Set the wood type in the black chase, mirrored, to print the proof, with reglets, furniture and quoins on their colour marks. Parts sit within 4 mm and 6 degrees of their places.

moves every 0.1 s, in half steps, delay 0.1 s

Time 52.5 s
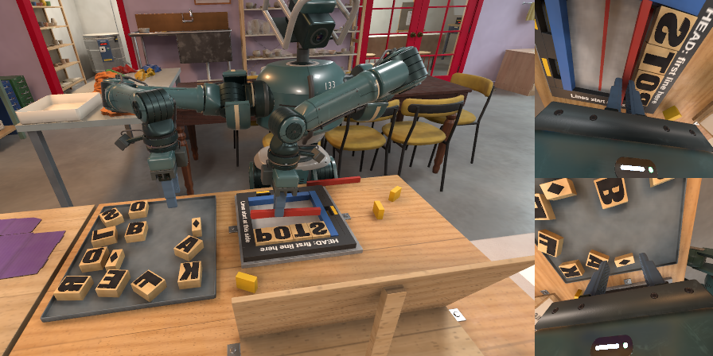C530 R441595392500600500485500599052e397550453 L502607392491600500515501401009e573533423

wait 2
L502504499
L501510497497500499500
L503518498
L506524501
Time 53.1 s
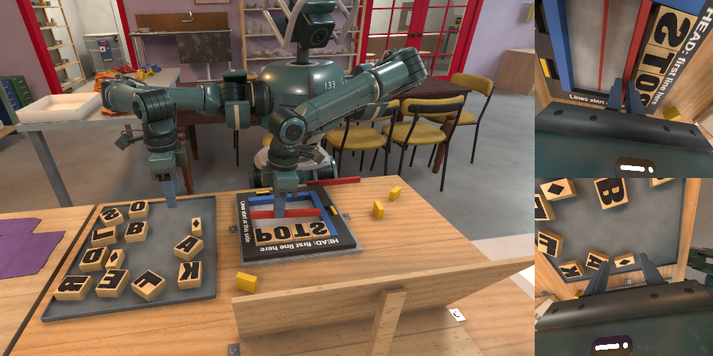C530 R441595393500600500485500599052e397550453 L502608392491600499515500401009e572533423

L506526501501500497500
L504524499502500492500
L500518500502500489500
L498514501501500490500
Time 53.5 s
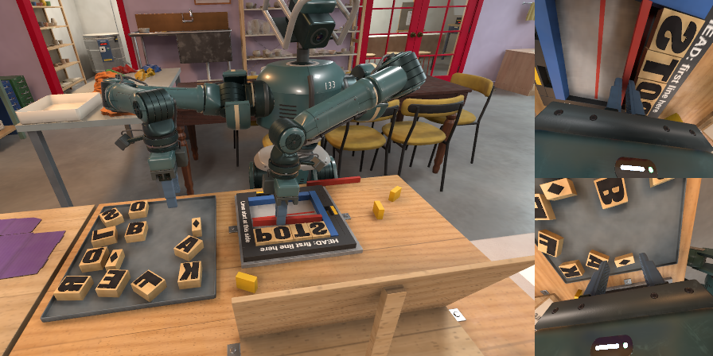C530 R441595393500600500485500599052e397550453 L503613392493600499515500401009e571535422

L498510501
L500506500501500497510
L500504500500500500505
L500502500500500500500
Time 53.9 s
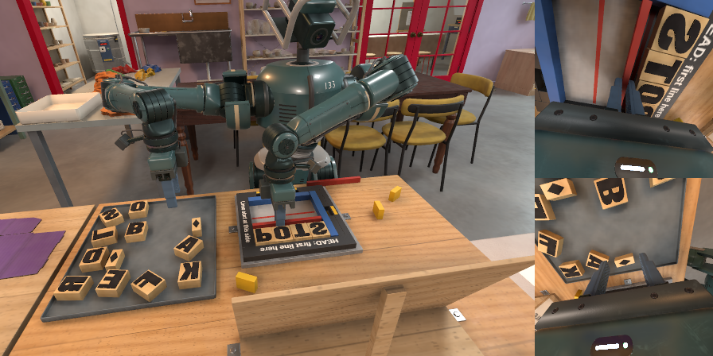C530 R441595393500600500485500599052e397550453 L503616392499600500515500401009e568537422

hold
hold
hold
L500488500
